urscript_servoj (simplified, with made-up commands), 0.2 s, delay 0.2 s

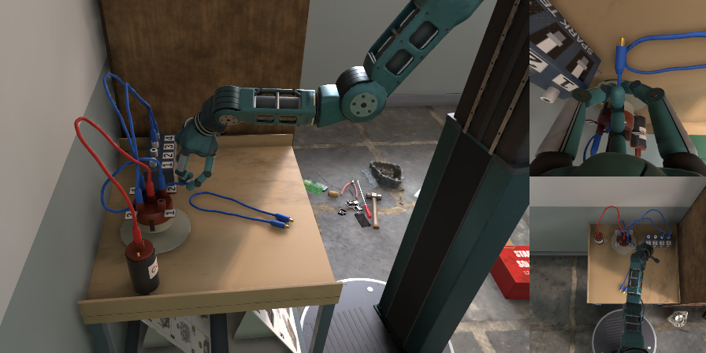R joints 17 22 67 -28 -54 -107, 584 -162 64, 33 11 -94, -30 95 1, 7, tips 0 -9 152, 11 7 154, 12 -7 130. Torso joints 838. Base. Camera 659 632 705, -26 -74 -62, -96 29 5
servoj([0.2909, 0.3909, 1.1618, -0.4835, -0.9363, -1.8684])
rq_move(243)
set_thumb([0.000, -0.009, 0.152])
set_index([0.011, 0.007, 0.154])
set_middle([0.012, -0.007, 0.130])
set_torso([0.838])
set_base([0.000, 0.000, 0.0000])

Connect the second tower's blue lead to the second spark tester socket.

servoj([0.2925, 0.4039, 1.1104, -0.5139, -0.9424, -1.8410])
rq_move(255)
set_thumb([0.000, -0.007, 0.151])
set_index([0.005, 0.003, 0.151])
set_middle([0.011, -0.007, 0.130])
